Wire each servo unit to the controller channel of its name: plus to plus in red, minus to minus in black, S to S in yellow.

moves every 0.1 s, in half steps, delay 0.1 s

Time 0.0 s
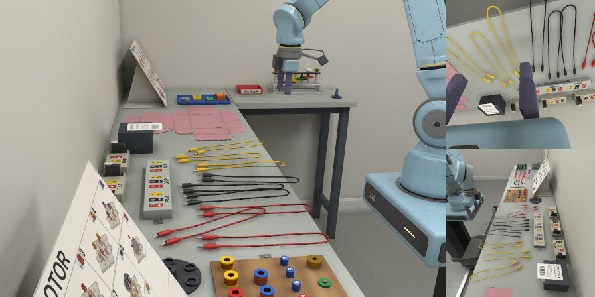C520 R547573561501600500515499401072e603476524

hold
B500496500
B500485500
B500470500
B500457500
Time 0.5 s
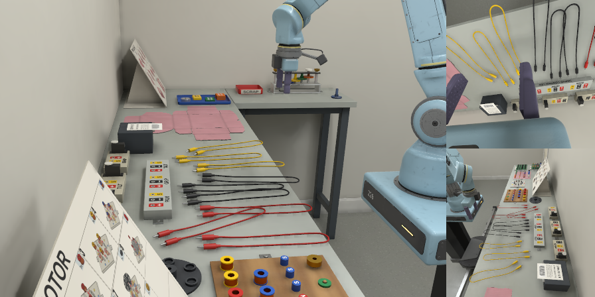C520 R546573565501600500515500401072e603476527

B500448500
B500444500
B500444500
B500450500
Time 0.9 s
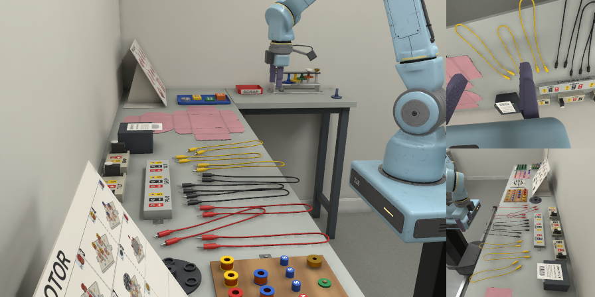C520 R543573588501600500515499401072e600476548

B500458500
B500471500
B500485500
hold
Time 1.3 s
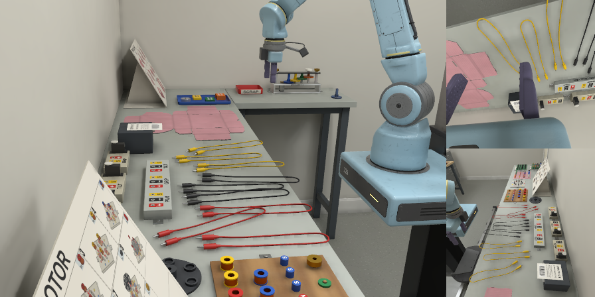C520 R540573604501600499515499401072e597476566

hold
hold
hold
hold
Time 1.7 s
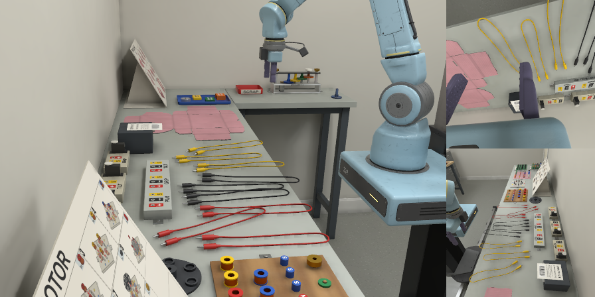C520 R540573604501600500515499401072e597476567

R500500498500500500461
R494500489500500502500
R486502472501500506460
R469506444504500512460
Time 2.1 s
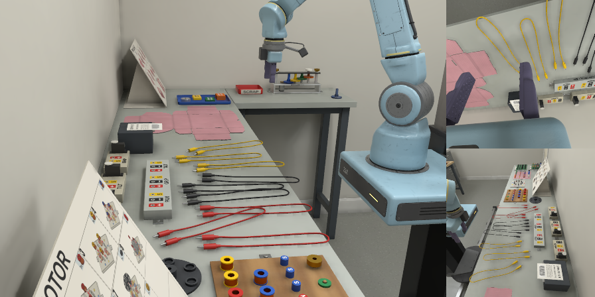C520 R539573602499600500515500401055e597476567

R453514416505498517470
R441522396508498523500
R439526392508498527500
R444528399509498529500
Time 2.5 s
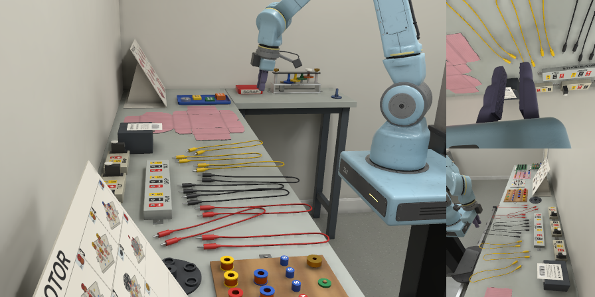C520 R529577584485599504516507401018e597475561

R447530407509498529500
R445534405503496530500
R444540399494492529500
R443548395488490526500
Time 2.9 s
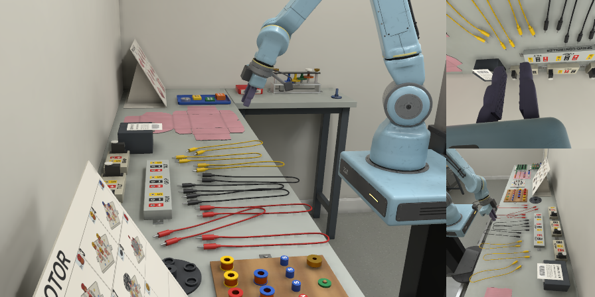C520 R517584562464593507516514402018e592475554

R442552389482488525500
R443558393481488523500
R446562399481490523500
R446572401485490519500
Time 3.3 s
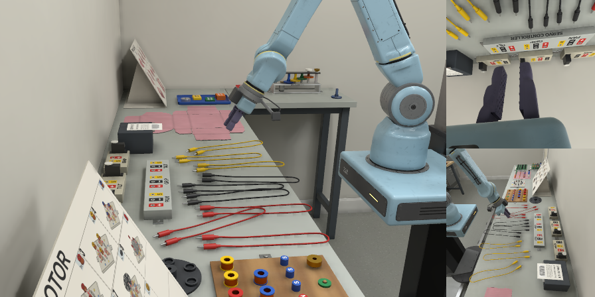C520 R505595539448585492523505403018e578481549

R452578410488492514500
R460582427493496509500
R472580450
R484566472
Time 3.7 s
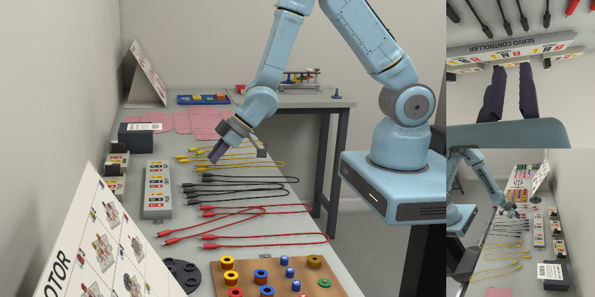C520 R496612521441579483528500404018e558494540

R492542489
R497522496
R500508500
hold
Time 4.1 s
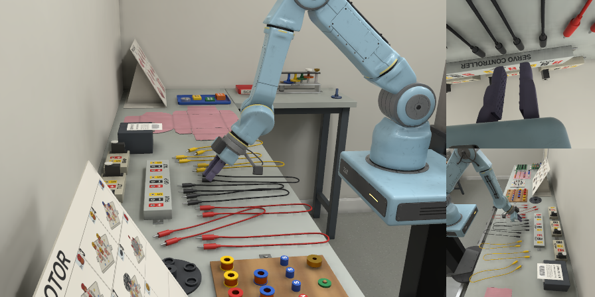C520 R494620518441579483527500404018e550502536

hold
hold
R478514491500496500500
R459530484500492500500
R459538484500492500500
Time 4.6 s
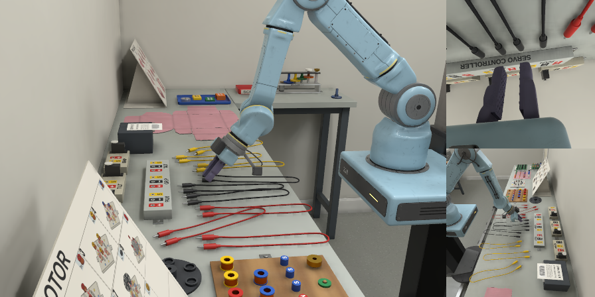C520 R493621517441579483529500404018e549504536

R470532488500492500500
R481530493
R491528497
R500518498
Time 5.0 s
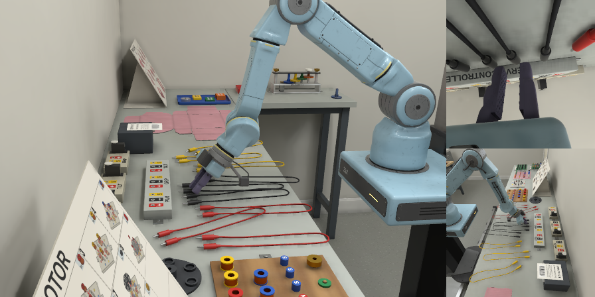C520 R486628515442579480533500406018e543512536

hold
hold
hold
R500500500500500500482
hold
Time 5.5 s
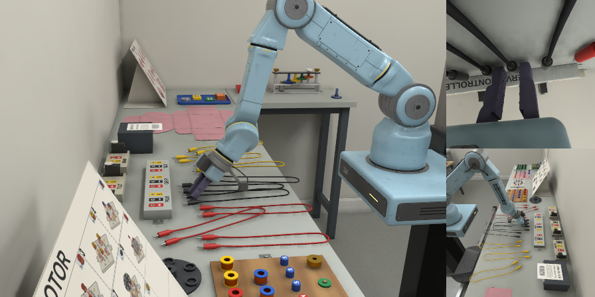C520 R486631514442579480534500406018e541514536

hold
hold
hold
hold
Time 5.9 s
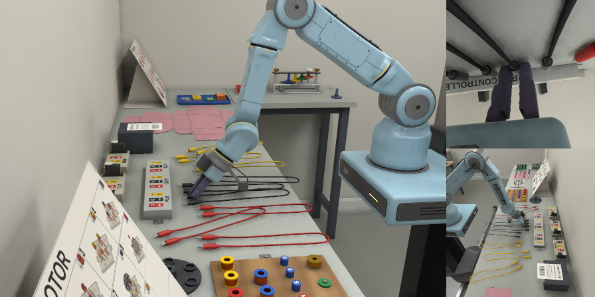C520 R486631514442579480534500406011e541514536

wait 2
R500488500500498502500
R498472500505492505500
R498452498522468513500
R497442496540442522500
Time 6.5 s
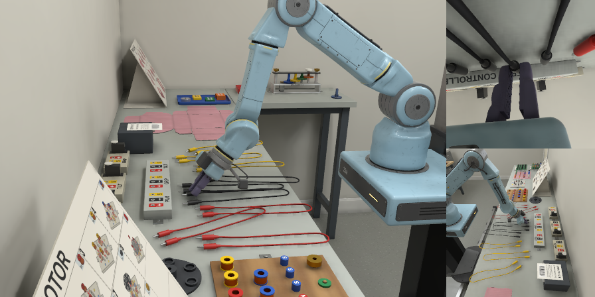C520 R485628514441578479536502407010e543512536

R495440495549430529500
R493444493552426533500
R490448489554424534500
R491452491554424532500
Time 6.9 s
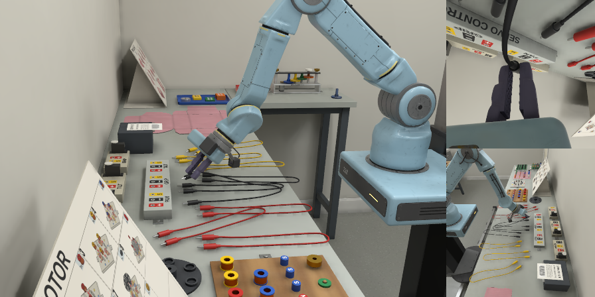C520 R484616513437574475571541442010e550504530

R490454489553424530500
R488456488556426532500
R484460488563432531500
R482464487569440530500
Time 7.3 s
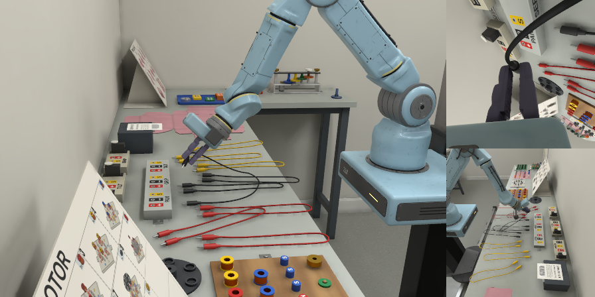C520 R482606511436570467572569509010e556499526

R477466485573446529500
R471472482576448531500
R466486477580446532500
R463502473580446532500e519564374
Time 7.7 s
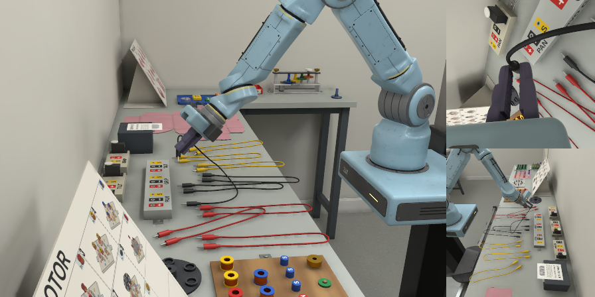C520 R478599508434571476544563564010e563499510

R466524475576448531500e512592369
R468542479573450529500e506618372
R475558484550466523500
R484566490524484512500
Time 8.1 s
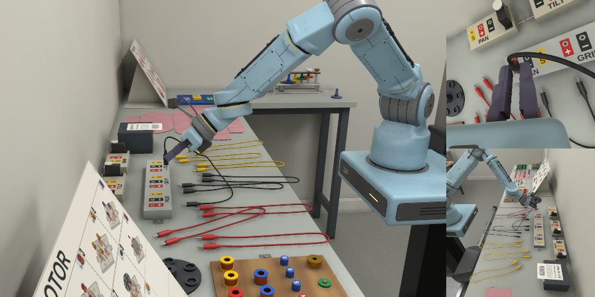C520 R470603503424564488494511599010e565518483

R491554497
R498536498502498500500
R500514502
R500506502
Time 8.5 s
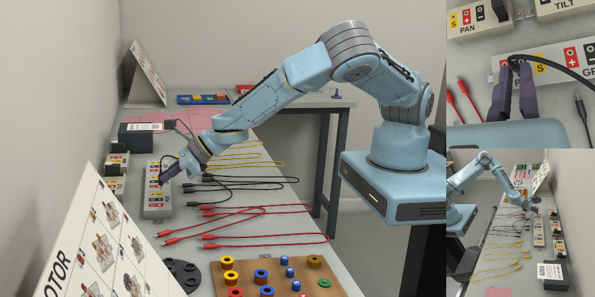C520 R467614501422561489486500599010e563532475

hold
hold
hold
R496514501
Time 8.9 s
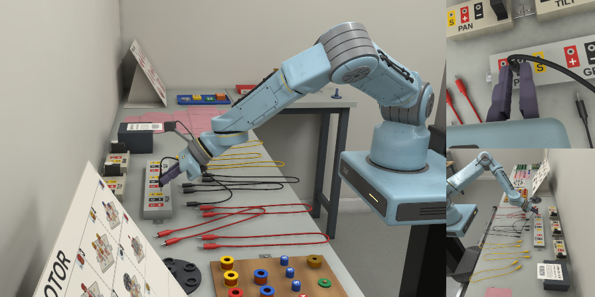C520 R467614502422561489486500599010e563533475

R494526499
R489524496
R485512496
R481506497
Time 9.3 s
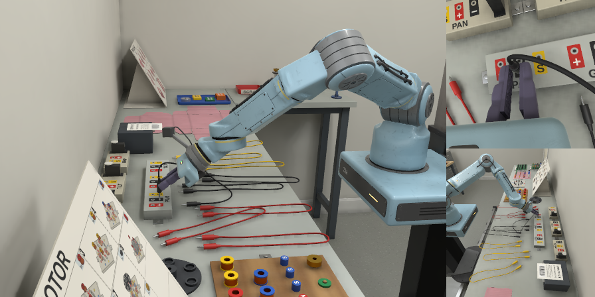C520 R466618501422561489486500599010e561536475

R479502495
R488502498
R496506501
R500514500
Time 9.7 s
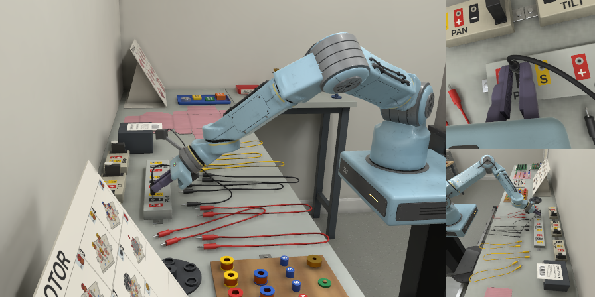C520 R462619501422561489486500599010e559538476

R500524500
R500530500
R500532500
R502528500
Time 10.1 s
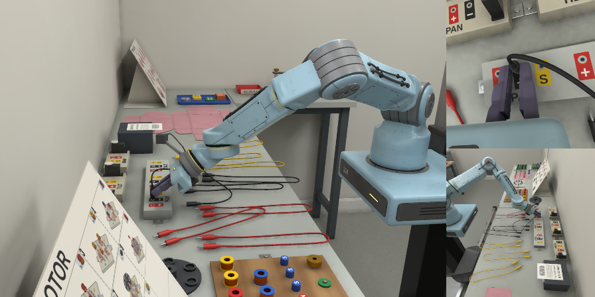C520 R462622501421561488486500599010e558541475

hold
R502514500
R502508500
R502506500
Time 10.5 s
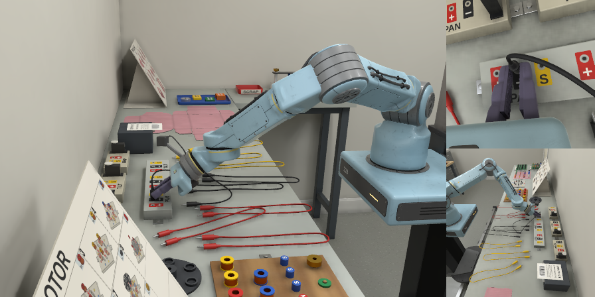C520 R462623501421560488486500599010e558543474

hold
hold
R502506500500500498510
R502506500500500498508
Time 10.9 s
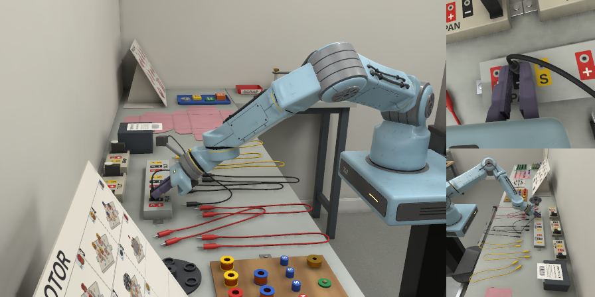C520 R462623501421561489486500599010e558542475

hold
hold
R502498500
R508492501
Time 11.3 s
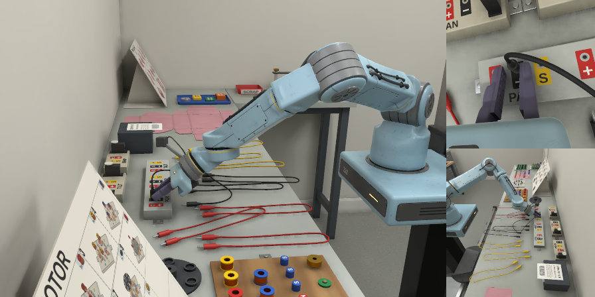C520 R462624501422561489486500599019e558542475

R516480502
R525466506
R530448510496504499500
R532430511488512498500
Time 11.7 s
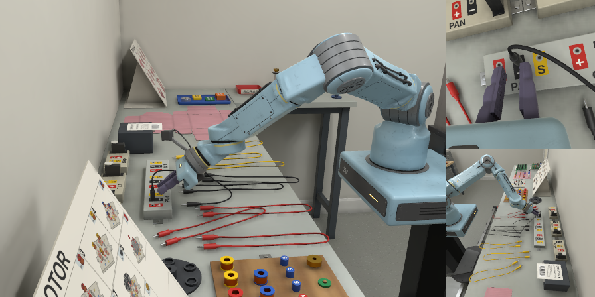C520 R466620501422561488486500599019e560538475

R532428513471526494500
R531442517450546488500
R527456520435560486500
R527462518429564485500
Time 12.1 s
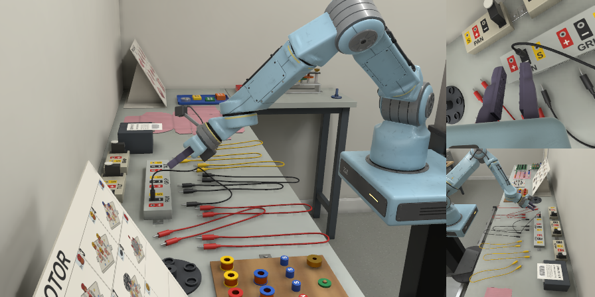C520 R473605505423563491513529595019e566519482

R527470518429564485500
R528474522429566485500
R530480524429566485500
R530486524429564485500
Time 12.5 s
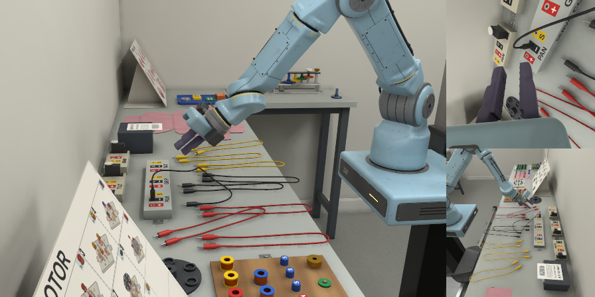C520 R480598509427568494556566550019e568502499

R530494526431564486500
R528500526433568488500
R528510526435570488500
R526518526437570487500
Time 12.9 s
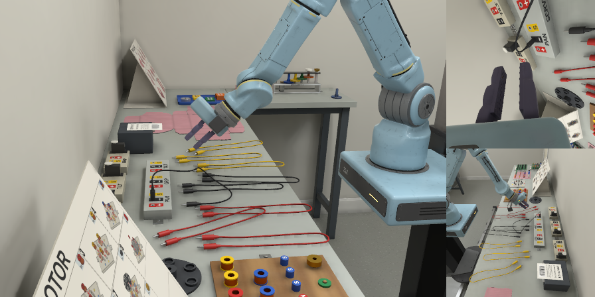C520 R486597514430571494571568479019e568494513

R522524527437572487500
R520534523437572487500
R515542520437572487500
R513550516437572487500
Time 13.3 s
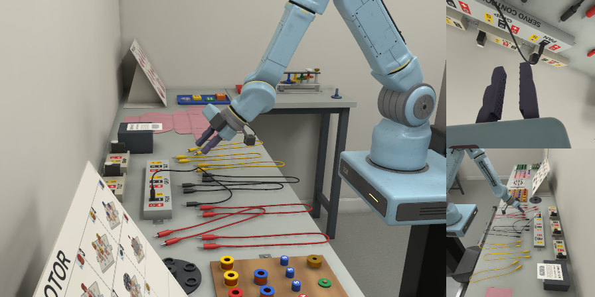C520 R491603520435575496547537419019e565493522

R508556513446562490500
R502566510460546492500
R499562506477526495500
R498542502491510497500
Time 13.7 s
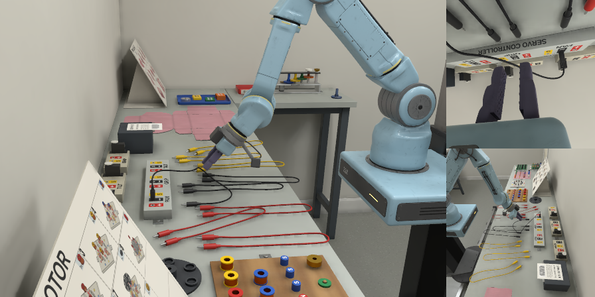C520 R492616522438579496510502401019e555499532

R500522500
R498508500500500500500
hold
hold
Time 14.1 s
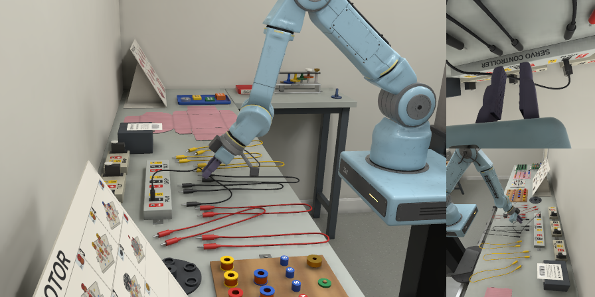C520 R492620523439579495507500400019e550503533

hold
R479516497500490500500
R459532496500482500500
R455538497500482500500
R467534495500484500500
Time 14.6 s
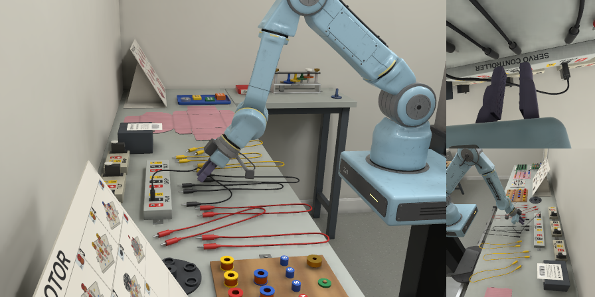C520 R487624522439579491514500401019e546507536

R481532497
R490530502
R498516498500498502500
hold
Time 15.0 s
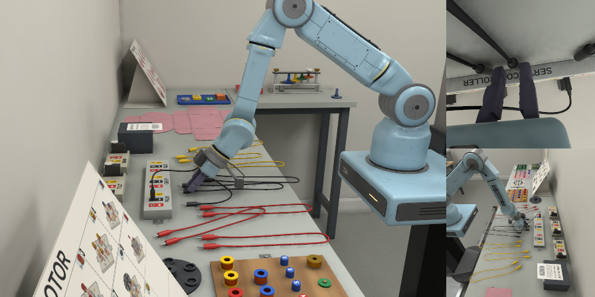C520 R483631522440579487521500402019e541514539

R502498500500500500500
hold
R500500500500500500482
hold
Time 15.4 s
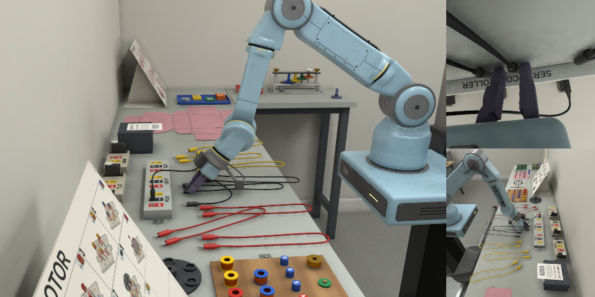C520 R483632521440579487522500402019e540514539

hold
hold
hold
hold
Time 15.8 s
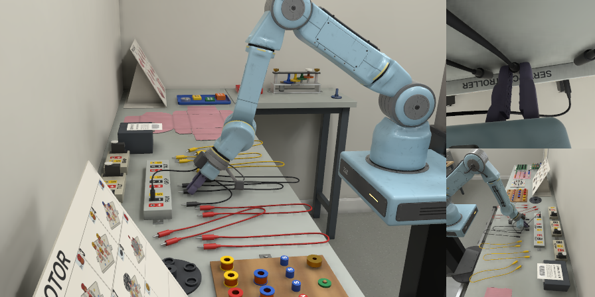C520 R483632521440579487522500402010e540515539

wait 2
R500488500500502500500
R500476500496510499500
R498460502481534497500
R496448503467560495500
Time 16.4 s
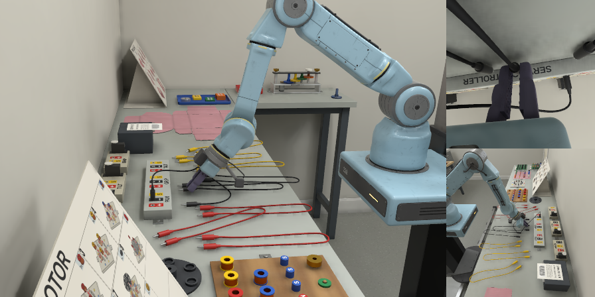C520 R483629522440579488519499402010e542512539

R497444505461578494500
R497450505458582492500
R493456505456584493500
R493460505458580492500
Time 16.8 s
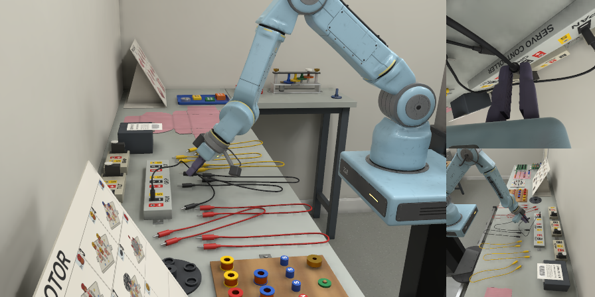C520 R482618522439580499465472410010e549504535

R494470503467562495500
R496480503477544495500
R497486505481536495500
R496486503483534497500
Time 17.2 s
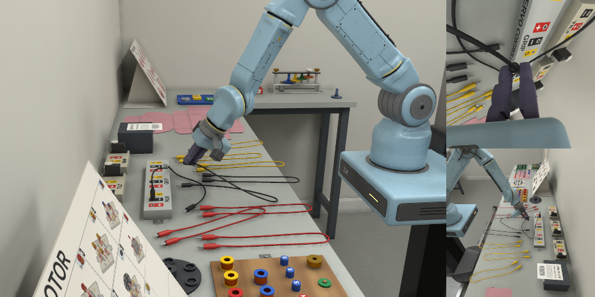C520 R481611524445583507428456447010e555501525

R496484503479538497500
R492476501465550499500e523512428
R488470502454562503500e520510444
R484466502445564509500e510494496
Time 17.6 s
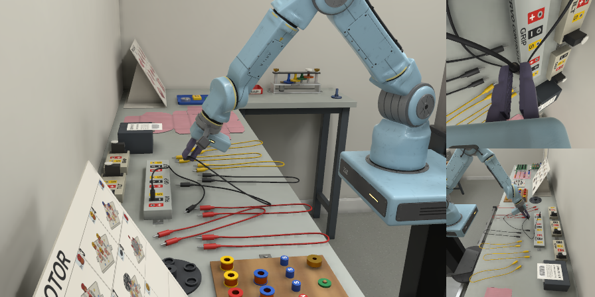C520 R480608524448585508416452473010e559502511

R481468507441560511500e498480541
R475472510437556514500e494488529
R469474509434560516500e493502509
R463488508432564517500
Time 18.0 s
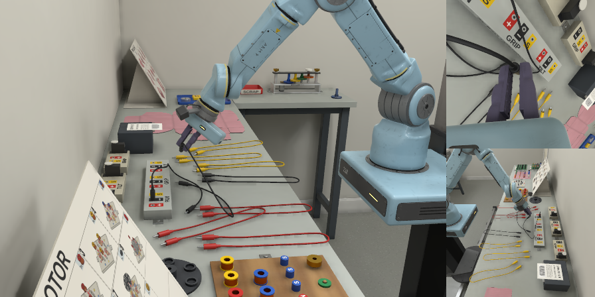C520 R475600525444582496424450542010e560500513

R459502512432564519500
R461522512430564519500
R467540511432562519500
R475554510452546514500
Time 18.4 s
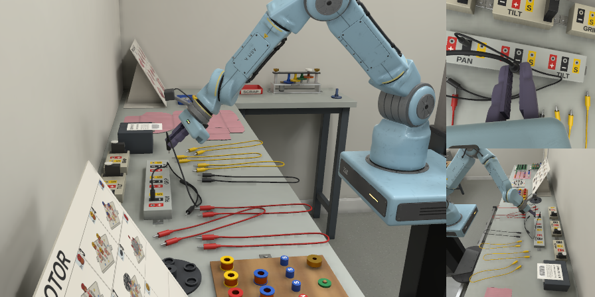C520 R468600527431571488457474586010e555506511

R485566506475524506500
R492554501492508501500
R496536501
R500518498
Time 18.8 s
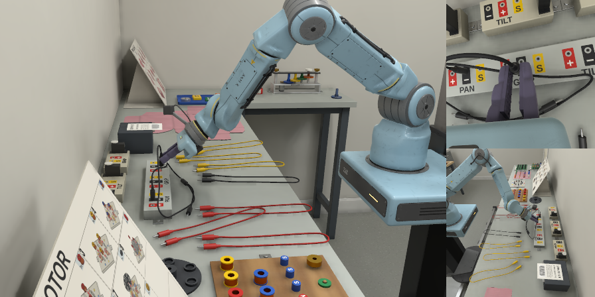C520 R463613529422562489485500599010e547518507

hold
hold
hold
R496512501
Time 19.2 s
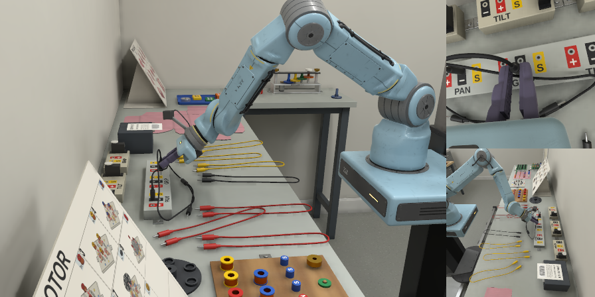C520 R463615528422562489485500599010e546520506

R492522499498500500500
R488520498
R485512496
R481506495
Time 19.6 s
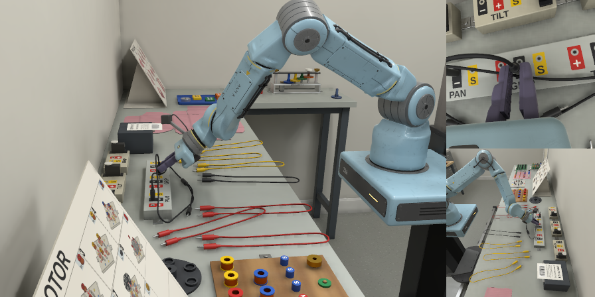C520 R462618528422562488486501599010e544523506

R481502497
R488500498
R496506499
R500516500
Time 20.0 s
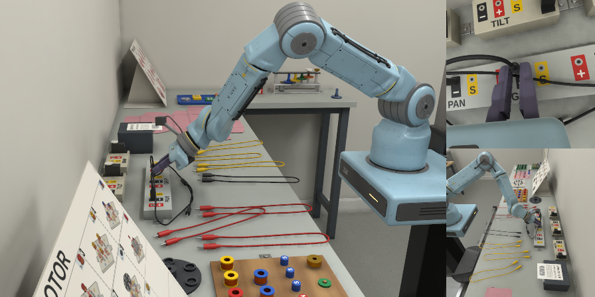C520 R458619528422562488485501599010e543525507

R500522500
R500530500
R500532500
hold
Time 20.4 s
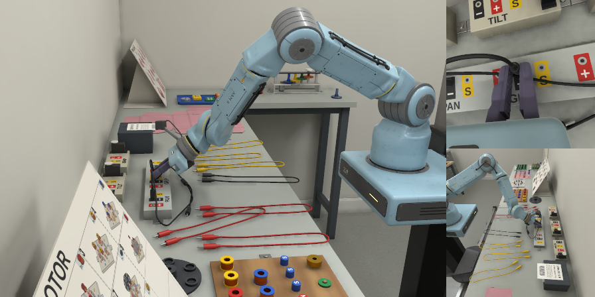C520 R458622528421561488486501599010e542528506

hold
R502514500
R502508500
R502506500
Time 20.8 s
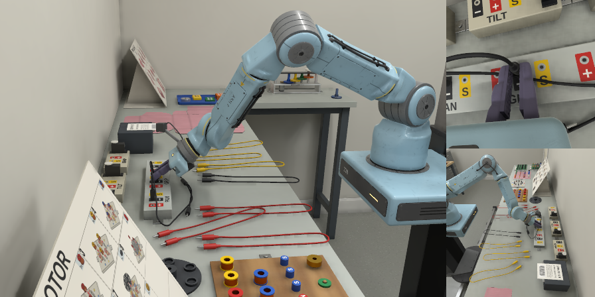C520 R458623528421560488486501599010e541529506

hold
hold
R502506500502500498510
R502506500502500498508
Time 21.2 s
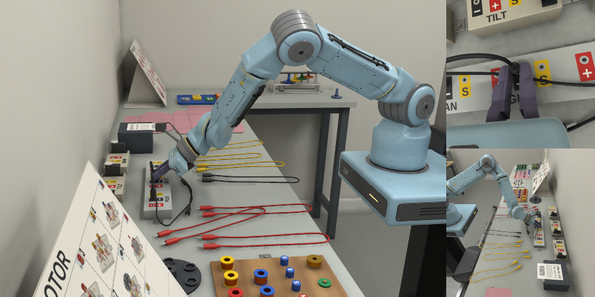C520 R458623528422561488486501599010e541529506

hold
hold
R502498500
R508492501
R517478503
